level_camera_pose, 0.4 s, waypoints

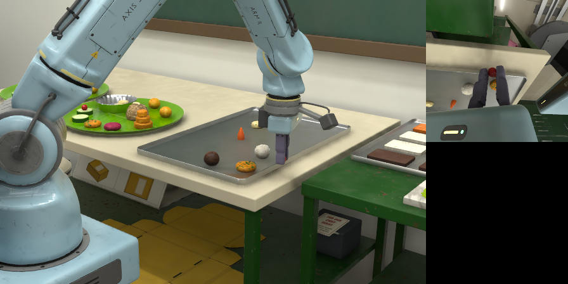R 128 389 1072, 0 100 0, -35 0 -94, 15. Camera 435, 0 32 95, 100 0 0
R532597518500600500465500406015

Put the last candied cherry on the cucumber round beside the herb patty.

R504593540500600500465500406015
